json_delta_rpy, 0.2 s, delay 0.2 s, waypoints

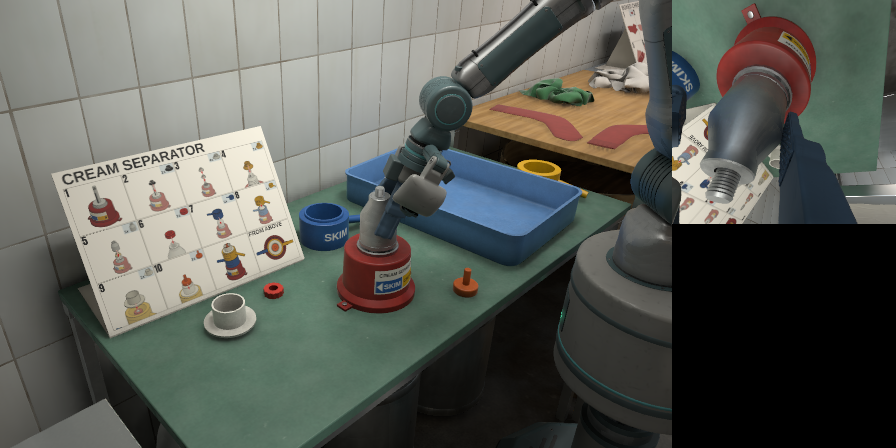R 454 333 156, 28 23 -93, -64 77 0, 90. Base. Camera 36 1102 637, 50 -73 -47, -83 -56 0

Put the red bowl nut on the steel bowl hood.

{"arm": {"position": {"x": 0.1, "y": -0.1, "z": 30.5}, "rotation": {"roll": 0.1, "pitch": 0.6, "yaw": -0.1}}, "base": {"forward": 0.0, "left": -0.4, "turn_left": 0.0}}
